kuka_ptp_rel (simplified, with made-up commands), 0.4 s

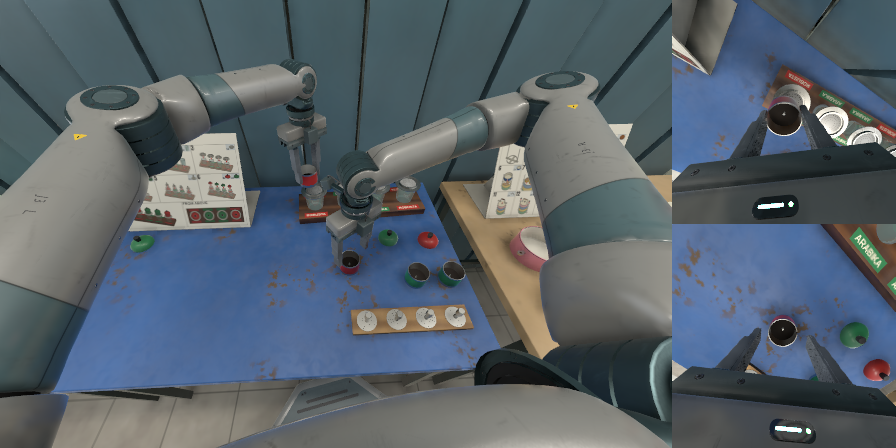R joints 99 35 -109 128 86 -74 68, 460 -138 80, 0 0 -100, 42 -91 0, 82. L joints 98 -1 -99 55 102 -87 86, 714 -64 168, -1 0 -100, 50 -86 -1, 57. Torso joints 673. Base. Head -13 49. Camera 133 -20 595, 64 -15 -76, -22 -97 0

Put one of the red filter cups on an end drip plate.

L: PTP_REL {A1 -0.44, A2 -2.13, A3 -0.58, A4 -3.46, A5 0.36, A6 0.20, A7 -1.36}
L: GRIP(50.3)
